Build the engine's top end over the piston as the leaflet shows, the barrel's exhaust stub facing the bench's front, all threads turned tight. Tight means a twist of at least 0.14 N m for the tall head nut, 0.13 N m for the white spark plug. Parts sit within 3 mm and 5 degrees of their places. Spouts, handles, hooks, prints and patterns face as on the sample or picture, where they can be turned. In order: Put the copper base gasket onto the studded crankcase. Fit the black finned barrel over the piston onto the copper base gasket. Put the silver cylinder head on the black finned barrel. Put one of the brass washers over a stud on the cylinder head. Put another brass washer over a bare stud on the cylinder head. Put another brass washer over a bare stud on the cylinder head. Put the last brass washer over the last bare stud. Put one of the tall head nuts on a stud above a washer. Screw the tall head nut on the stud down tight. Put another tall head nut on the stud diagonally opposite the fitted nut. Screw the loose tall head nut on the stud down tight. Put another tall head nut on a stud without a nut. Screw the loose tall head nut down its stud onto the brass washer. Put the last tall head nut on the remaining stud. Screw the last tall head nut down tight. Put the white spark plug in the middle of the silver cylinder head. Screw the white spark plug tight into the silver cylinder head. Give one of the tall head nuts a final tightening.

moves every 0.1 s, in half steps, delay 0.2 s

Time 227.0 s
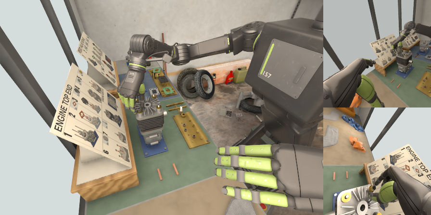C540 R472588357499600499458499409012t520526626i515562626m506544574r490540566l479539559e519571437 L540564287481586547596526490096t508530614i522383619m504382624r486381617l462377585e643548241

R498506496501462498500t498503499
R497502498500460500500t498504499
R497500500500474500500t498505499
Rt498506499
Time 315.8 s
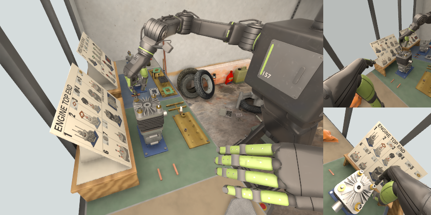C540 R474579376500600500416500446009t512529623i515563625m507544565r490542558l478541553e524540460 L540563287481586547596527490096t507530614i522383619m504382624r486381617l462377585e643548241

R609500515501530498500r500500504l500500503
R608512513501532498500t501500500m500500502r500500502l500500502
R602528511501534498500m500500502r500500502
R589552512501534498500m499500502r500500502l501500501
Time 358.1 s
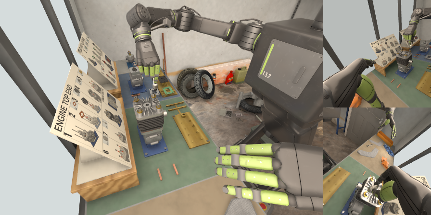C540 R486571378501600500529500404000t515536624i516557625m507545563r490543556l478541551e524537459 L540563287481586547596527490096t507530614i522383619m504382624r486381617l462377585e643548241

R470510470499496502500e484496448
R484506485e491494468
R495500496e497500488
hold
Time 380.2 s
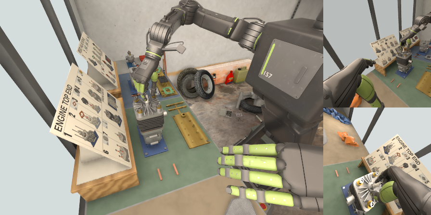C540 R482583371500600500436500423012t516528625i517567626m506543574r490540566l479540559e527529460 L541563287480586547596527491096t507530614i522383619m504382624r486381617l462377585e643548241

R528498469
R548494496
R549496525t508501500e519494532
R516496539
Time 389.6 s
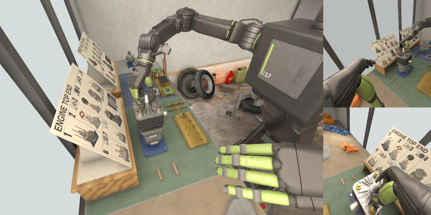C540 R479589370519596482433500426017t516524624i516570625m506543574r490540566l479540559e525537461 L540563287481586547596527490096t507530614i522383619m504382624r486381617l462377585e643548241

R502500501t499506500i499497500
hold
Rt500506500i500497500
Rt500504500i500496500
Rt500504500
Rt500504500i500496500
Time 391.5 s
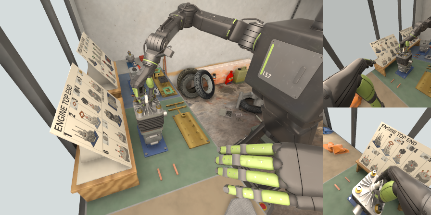C540 R480590370514596477416500446004t512534624i517563625m506544567r490540559l479540553e527532462 L540563287481586547596527490096t507530614i522383619m504382624r486381617l462377585e643548241

R501498506502534501500e496484485
R499498504502526501500t511529487m500501499r499501499l500501499
R499498504500514500500
hold
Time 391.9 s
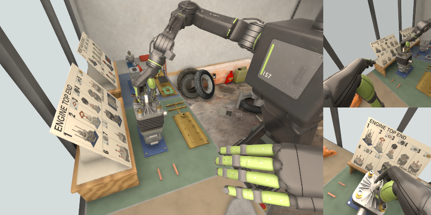C540 R480589369509596475405500467003t510535623i517563625m507544564r490541557l479541551e527529461 L540563287481586547596527491096t507530614i522383619m504382624r486381617l462377585e643548241

Rt512529487r500502499
hold
R499498504500504500500
R499498504500514500500t513529487
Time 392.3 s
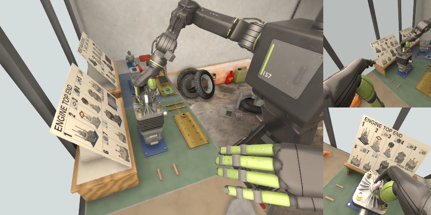C540 R480589369507596474404500473004t511535623i517563625m506545563r490542556l478542551e526529460 L540563287481586547596527491096t507530614i522383619m504382624r486381617l462377585e643548241

R501498506500524500500
R501498506502530501500
R499498504502526501500
R498498506t516529487
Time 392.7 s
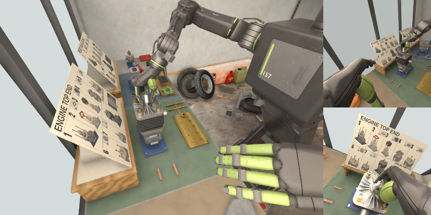C540 R480589369505596473402500482004t511535623i518563625m506545563r490543556l478542551e526528459 L540563287481586547596527490096t508530614i522383619m504382624r486381617l462377585e643548241

R498498506500506500500
Rt518530486
hold
R500498503500500500500
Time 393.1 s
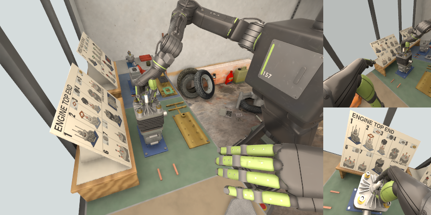C540 R480589369502596474400500493003t509535623i518562625m506545563r490543556l478542551e525528457 L540563287481586547596527491096t507530614i522383619m504382624r486381617l462377585e643548241

Rt519530486
hold
Rt520530486
R502498501500500500500
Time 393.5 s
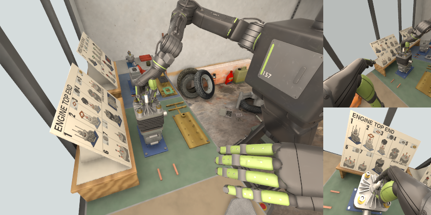C540 R480589369502596473400500492003t509535623i518563625m506545563r490543556l478542551e525528457 L540563287481586547596527490096t507530614i522383619m504382624r486381617l462377585e643548241

hold
hold
hold
R502498501500500500500
hold
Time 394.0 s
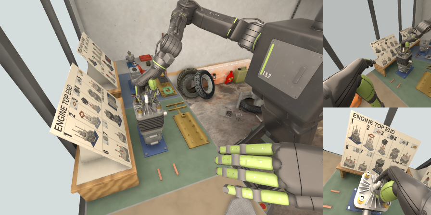C540 R480589369502596474400500491003t510535623i518563625m506545563r490543556l478542551e525528457 L540563287481586547596527490096t507530614i522383619m504382624r486381617l462377585e643548241

hold
hold
Rt515525490i502476490
Rt507509497i500491497
Rt500499500i499501500
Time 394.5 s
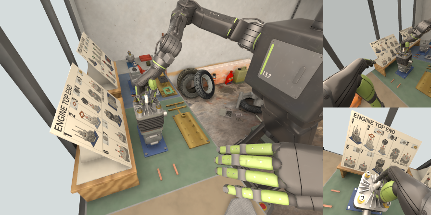C540 R480589369503596474400500491003t510535623i520563625m506545563r490543556l478542551e525528457 L540563287481586547596527490096t507530614i522383619m504382624r486381617l462377585e643548241

Rt499497500i499503500
Rt501494500i499505500m500500501
Rt503484500i498513500m500499505r500498503l500498503
Rt505486501i497509500m500498507r500497506l500499504
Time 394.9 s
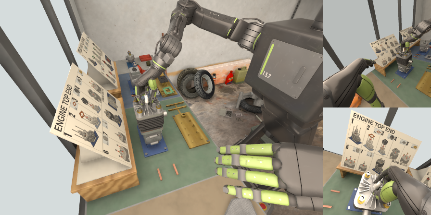C540 R480589369503596474400500491008t509532623i519566625m506545563r490543556l478542551e525528457 L540563287481586547596527491096t507530614i522383619m504382624r486381617l462377585e643548241

Rt506486501i497507500m500499507r500498507l501499504
Rt503494501i498501500m500500506r500499506l501499505
R501492506500502500500t501499501i499499500r500500504
R500478507500506500500r500500503l501499504
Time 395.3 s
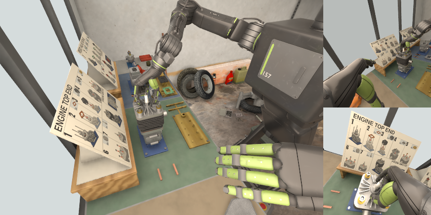C540 R480589369502596474400500491025t515519624i516574625m506543571r490541562l478540555e525528457 L540563287481586547596527490096t507530614i522383619m504382624r486381617l462377585e643548241

R498456506
R500438503t500501500m500500501
R505420506
R512410511e520462510
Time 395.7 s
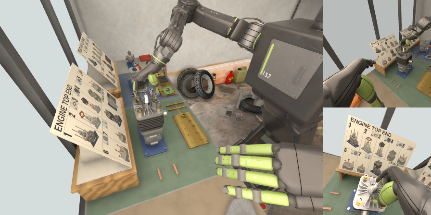C540 R480581370502596473400500494024t515519625i515573625m506543574r490540566l479539560e526525458 L540563287481586547596527490096t507530614i522383619m504382624r486381617l462377585e643548241

R526418529
R542432547
R549450555
R544460551
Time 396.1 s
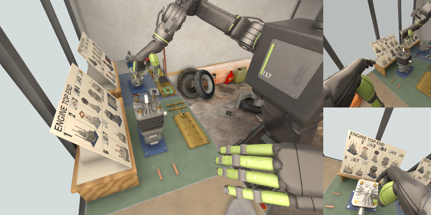C540 R483566374501596474400500494023t515520624i515573625m506543574r490540566l479539560e530519461 L540563287481586547596527490096t507530614i522383619m504382624r486381617l462377585e643548241

R534470541
R524480528
R514488515
hold
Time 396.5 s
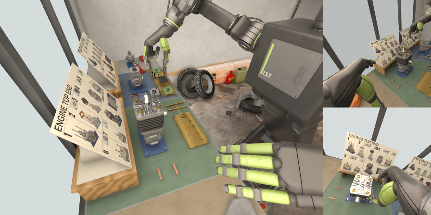C540 R492557384501596473400500494023t515520624i515573625m506543574r490540566l479539560e539520472 L540563288481586547596527490096t507530614i522383619m504382624r486381617l462377585e643548241

hold
hold
R494502498502492501500t500505500i499496500
R486508495503482502500
R476512492505472504500t500505500i500495500e494506495
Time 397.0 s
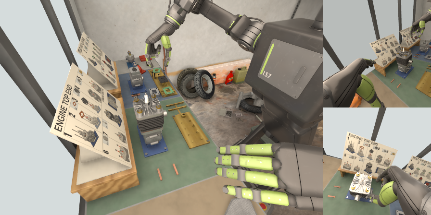C540 R493557385502596474400500494023t515520624i515573625m506543574r490540566l479539560e539520473 L540563287481586547596527490096t507530614i522383619m504382624r486381617l462377585e643548241

R470514490506466505500t500505500i500495500
R468514489506464505500t500502500i500497500
R468514489505464506500t501508498i501492498m500500499r500500499l500500499
R468514489507464508500t500501500i500499500m500501500r500499500l501500500
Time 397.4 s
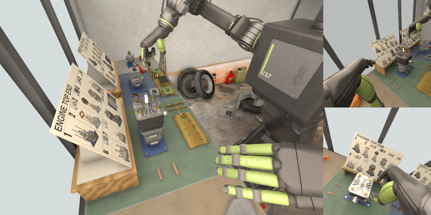C540 R488560383504597478403498475015t515526625i515568625m507543574r490540566l479539560e537521471 L540563287481586547596527490096t507530614i522383619m504382624r486381617l462377585e643549241

R468516489507464508500t500509498i501491498m500500499r500500499l500500499
R468516489506464505500t501515495i502485495m500500497r500500497l500500497
R468516489506464505500t500502500i500498500m499500500r500501500l500500501
R470514487505462506500t499492502i498509502r500500501l500500501e479508474
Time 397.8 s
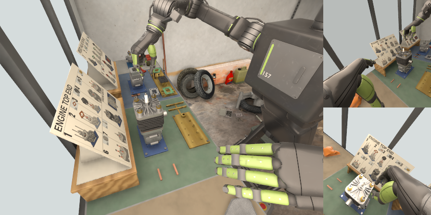C540 R480563380505599485414496449007t515531624i516563625m507544574r490540566l479539559e533525468 L540563287481586547596527490096t507530614i522383619m504382624r486381617l462377585e643549241

R470514490507462508500i498511503m500500502r500500502
R473516490507464508500
R474518491508464506500
R480522493506464505500
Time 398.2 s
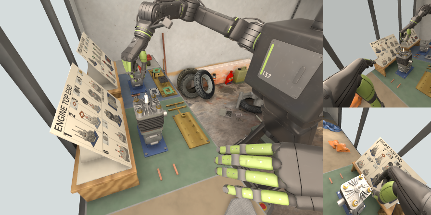C540 R473567377505599491431497427007t515531624i515563625m506544574r490540566l479539559e529527463 L540563287481586547596527490096t507530614i522383619m504382624r486381617l462377585e643548241

R486526495505464506500
R494534498505466506500
R500538500506472505500
R503542502503484502500
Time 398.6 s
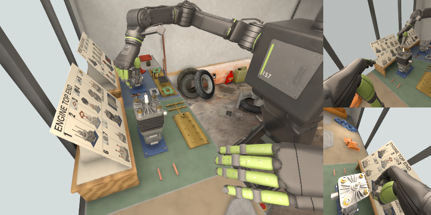C540 R468573376502600497453499412010t515529624i515564625m506543574r490540566l478539559e524532457 L540563287481586547596527491096t507530614i522383619m504382624r486381617l462377585e643548241

R502536501e499514502
R500522503e500502500
hold
R503498502
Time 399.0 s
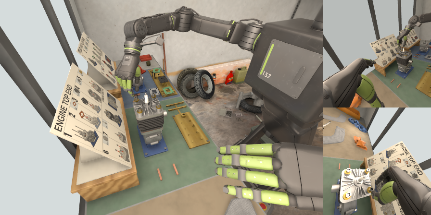C540 R468582375500600500466500406010t515529624i515564625m506543574r490540566l478539559e523536456 L540563287481586547596527490096t507530614i522383619m504382624r486381617l462377585e643548241

hold
hold
hold
hold
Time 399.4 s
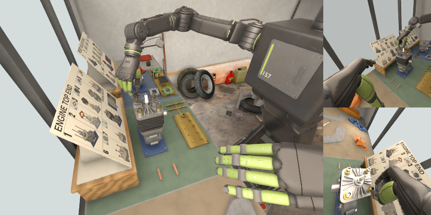C540 R468582375500600500466500406010t515529624i515564625m506543574r490540566l478539559e523536456 L540563287481586547596527491096t507530614i522383619m504382624r486381617l462377585e643548241

hold
R500498503
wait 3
R500506503500502500500
R500516503
R500518503
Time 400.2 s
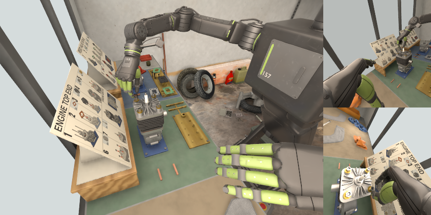C540 R468583376500600500465500406010t515529624i515564625m506543574r490540566l478539559e523536456 L540563287481586547596527490096t507530614i522383619m504382624r486381617l462377585e643548241

R500516503
R503516502
R503514502
hold
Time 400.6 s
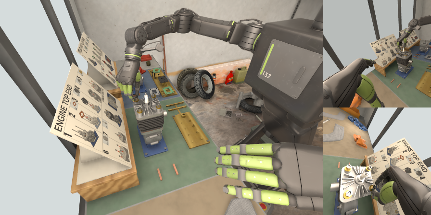C540 R467587376500600500465500406010t515529624i515564625m506543574r490540566l478539559e523537456 L540563287481586547596527490096t507530614i522383619m504382624r486381617l462377585e643548241

R502500501
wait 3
Rt500505500i500496500
hold
Ri500496500
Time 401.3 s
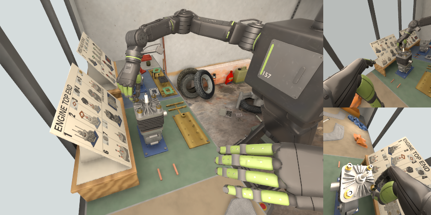C540 R467588376500600500465500406010t515529624i515564625m506543574r490540566l478539559e523538456 L540563287481586547596527490096t507530614i522383619m504382624r486381617l462377585e643548241

Rt500504500i500496500
Rt500499500i500496500
Ri500497500
Rt501511496i502490496m500500499r500500499
Rt503523492i504479491m500500497r500500497l501500497
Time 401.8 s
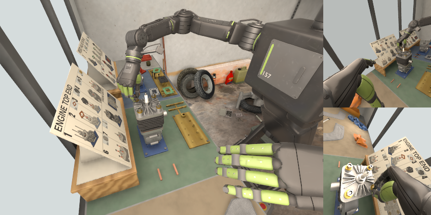C540 R467588376500600500465500406004t515532624i516559626m506543574r490540566l478539559e523538456 L540563287481586547596527491096t508530614i522383619m504382624r486381617l462377585e643548241

Rt504530487i506472486
R503498502i505473486m500500497r500500497
R503498502500508500500m500500497r500500497l501500498
R503498502500520500500m500500497r500500497l501500498
R502498501502532501500m500500497r500500497l500500498
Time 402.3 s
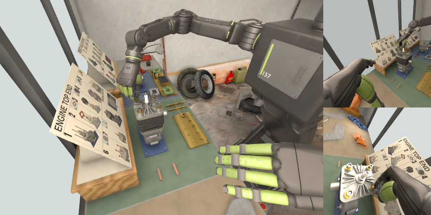C540 R467588376500600500464500407000t515535624i516557625m507544571r490540562l479539556e523538457 L540563287481586547596527490096t507530614i522383619m504382624r486381617l462377585e643548241

R502498501502542501500i506472486m500500497r500500497l500500498
R502498501499546502500
R500498503499548502500i505473486m500500497r500501498l500501498
R499498504500548500500e501470488
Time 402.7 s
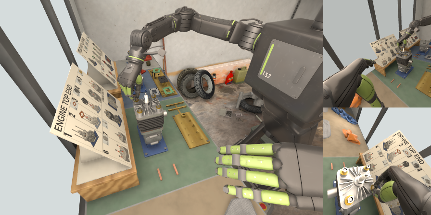C540 R467588376500600500441500419000t513536623i516557625m507544567r491540559l479539553e524534458 L540563287481586547596527491096t507530614i522383619m504382624r486381617l462377585e643548241

R499498504501548498500
R500498503500548500500t509528488m500501498r499501499l500501499
R501498506500548500500
R501498506500538500500t512528487i503475487r499501499l500501499
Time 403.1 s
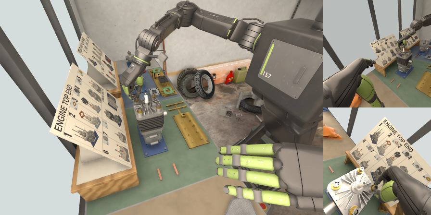C540 R467588375500600500419500441000t510536623i518556624m507544564r491541557l479540552e524530456 L540563287481586547596527491096t508530614i522383619m504382624r486381617l462377585e643548241

R501498506500520500500
Rt515528488r500502499
hold
hold
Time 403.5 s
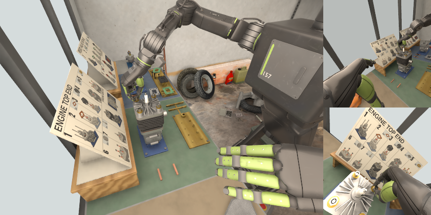C540 R467588375500600500407500464000t508537623i518555624m507545563r490542556l478541551e524527453 L540563287481586547596527491096t507530614i522383619m504382624r486381617l462377585e643548241

R501498506500512500500t517528487
R501498506500526500500
R500498507501536498500
R500498507501540498500t518529487i503476488e493484470
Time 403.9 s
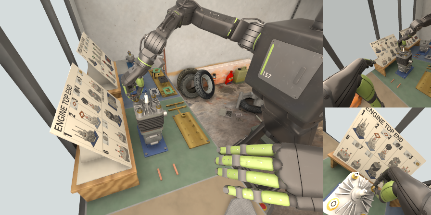C540 R467588375499600500404499472000t508537623i518555624m507545563r490543556l478541551e523527452 L540563287481586547596527490096t507530614i522383619m504382624r486381617l462377585e643548241

R501498506500526500500
Rt515528486i503478489
Ri504480490
R505498494
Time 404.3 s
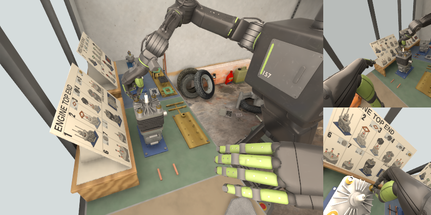C540 R467588377499600500400500491000t514538623i517554624m507545563r490543556l478541551e523525449 L540563288481586547596527490096t507530614i522383619m504382624r486381617l462377585e643548241

R501498498500500500500 B500500500
hold
Rt501526488i504478488
Rt500525489i504483490
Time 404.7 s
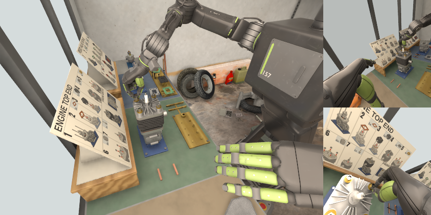C540 R467589379500600501400500492000t519540622i517549622m507545563r490543556l478541551e523525449 L540563288481586547596527490096t507530614i522383619m504382624r486381617l462377585e643548241

hold
Rt502525488i504483490
hold
Rt504524488i504484491
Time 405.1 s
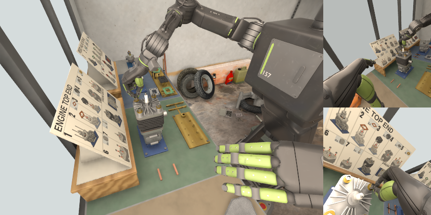C540 R467589379499600501400500492000t514541622i518547621m507545563r490543556l478541551e523525449 L540563288481586547596527490096t507530614i522383619m504382624r486381617l462377585e643548241

Rt505522488i504485491
Rt504511494i502495497m500500502r500498502l500499501
Rt503495500i500511503m500499504r500499504l501498505
Rt502486502i498520505m500499510r500498509l501498508
Rt501486502i498522505
Ri497514502m499500506
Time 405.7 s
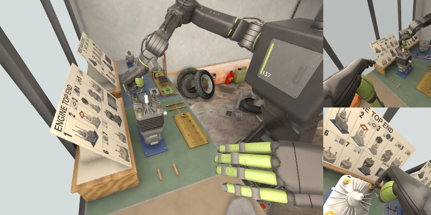C540 R467589379499600501400499492000t513539622i519549621m507544565r490542558l478540553e523525449 L540563288481586547596527490096t507530614i522383619m504382624r486381617l462377585e643548241

Rt500497500i499503500r500500502l500500502
Rt500501500i499498499m500500501r500499501l500500501
R504498501500496500500
R507498490498484499500
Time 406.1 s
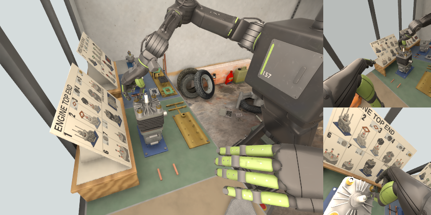C540 R467589376499600501400500491016t514526624i516570626m506544574r490541565l479539559e522525448 L540563287481586547596527491096t507530614i522383619m504382624r486381617l462377585e643548241

R510498483498468499500t500501500
R506498489498450499500
R502498497498436499500
R502498504500428500500t501501500e507520530
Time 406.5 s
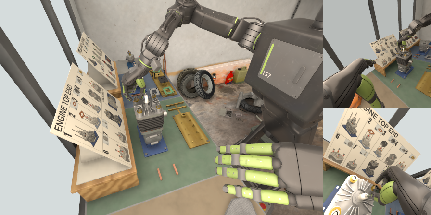C540 R468588375500600500402500479013t514527624i515567625m506544574r490540566l479539560e523526450 L540563287481586547596527490096t507530614i522383619m504382624r486381617l462377585e643548241

R502498504500424500500
R500496503500426500500
R500498503497430500500
R502498501497440500500
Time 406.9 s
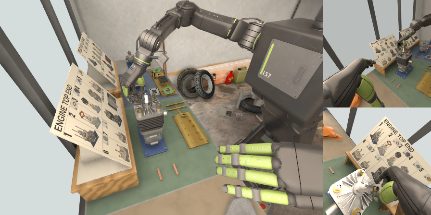C540 R468588374501600501425501434012t515528624i515567625m506544574r490540566l479539560e524530456 L540563288481586547596527490096t507530614i522383619m504382624r486381617l462377585e643548241

R502498501499460502500
R502498501500478500500
R503498502500492500500
hold
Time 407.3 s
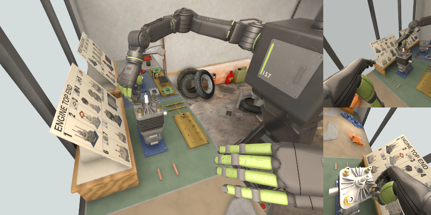C540 R468588374500600500461500408012t515528624i515567625m506544574r490540566l479539560e522538456 L540563288481586547596527490096t507530614i522383619m504382624r486381617l462377585e643548241

hold
hold
hold
R500498507500496500500
R500498513502494501500
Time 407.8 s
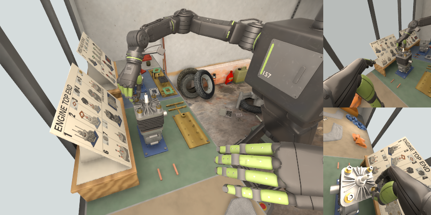C540 R468588374500600500462500407012t515528624i515567625m506544574r490540566l479539560e522538456 L540563288481586547596527490096t507530614i522383619m504382624r486381617l462377585e643548241

R502500511
hold
hold
R502498501
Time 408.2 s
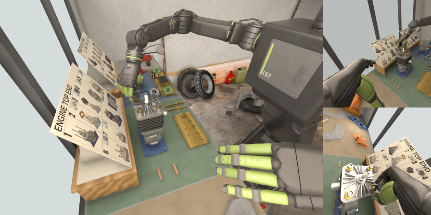C540 R468588376500600501465500406012t515528624i515567625m506544574r490540566l479539560e523538456 L540563288481586547596527490096t507530614i522383619m504382624r486381617l462377585e643548241

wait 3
Rt500503500i500497500
hold
hold
Rt499503500i500497500
hold
Ri500497500
Rt500503500i500497500
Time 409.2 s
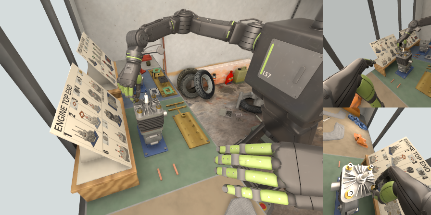C540 R468589376500600501465501406005t515533624i515563625m506544574r490540566l479539560e523538456 L540563288481586547596527490096t507530614i522383619m504382624r486381617l462377585e643548241

Ri500497500
Rt500498500i500497500
Rt500499500i500499500
Rt501511497i502490496m500500499r500501499l500500499
Rt503523492i504479491m500500497r500500497l501500497
Rt504530487i506472486
Rt503528487m500500497r500500497l501501497
